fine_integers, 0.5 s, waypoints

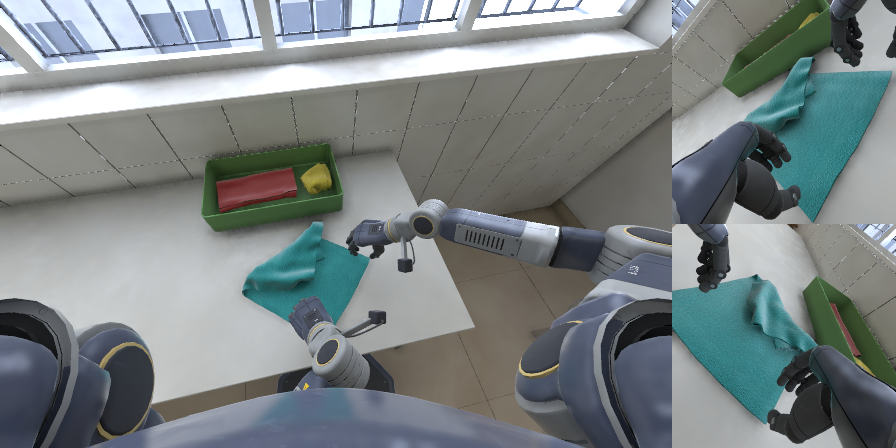R 403 -80 845, 0 1 -100, 27 96 1, 32, tips 15 23 124, 21 70 125, 4 70 125, -13 70 122, -28 73 109. L 224 44 844, 1 1 -100, -84 -55 -2, 32, tips 15 -23 124, 21 -70 125, 4 -70 125, -13 -70 122, -28 -72 109. Base. Head 0 58. Camera 101 -1 1485, 53 0 -85, 0 -100 0
40292,-8024,84504,4326,31090,203,3180,1514,2322,12409,2072,7017,12548,434,6987,12546,-1278,7012,12181,-2773,7257,10919,22394,4352,84379,-27476,14881,-75,3163,1520,-2326,12408,2099,-6977,12507,389,-7001,12510,-1255,-7013,12164,-2762,-7218,10931,0,0,0,1,10106

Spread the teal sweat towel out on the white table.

40293,-6632,80666,2404,31339,131,3184,1510,2331,12410,2069,7012,12550,432,6982,12549,-1242,7046,12156,-2788,7267,10907,21797,3516,80628,-28142,13732,26,3198,1517,-2337,12408,2102,-6971,12509,391,-6996,12513,-1259,-7026,12167,-2718,-7201,10959,-2,-8,-3,8,10108
